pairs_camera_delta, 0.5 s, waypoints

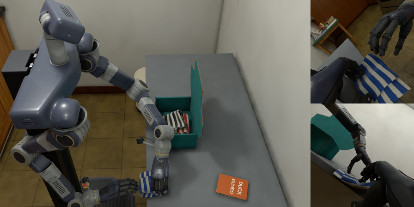R -110 379 1396, 82 24 51, 51 -70 -49, 67, tips 15 7 125, 21 89 125, 4 90 125, -13 90 122, -28 91 108. L 4 353 1406, 0 75 66, 17 -65 74, 47, tips 16 -16 124, 20 -78 125, 4 -77 126, -13 -78 122, -28 -80 109. Base. Camera 2044, 0 -72 -69

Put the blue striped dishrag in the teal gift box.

R: position x=+19 y=-9 z=+12 rotation rx=+0.1 ry=+0.3 rz=+0.4 grip=-5 thumb thumb_x=+0 thumb_y=+2 thumb_z=+0 index index_x=+0 index_y=-3 index_z=+0 middle middle_x=+0 middle_y=-3 middle_z=+0 ring ring_x=+0 ring_y=-4 ring_z=+0 little little_x=+0 little_y=-3 little_z=+1 | L: position x=+0 y=+1 z=+1 rotation rx=+0.1 ry=-0.1 rz=+0.1 grip=-1 thumb thumb_x=+1 thumb_y=-1 thumb_z=+0 index index_x=+1 index_y=+0 index_z=+1 middle middle_x=+0 middle_y=+0 middle_z=+0 ring ring_x=+0 ring_y=+0 ring_z=+0 little little_x=+0 little_y=+0 little_z=+0 | base forward=+0 left=+0 turn_left=+0.0
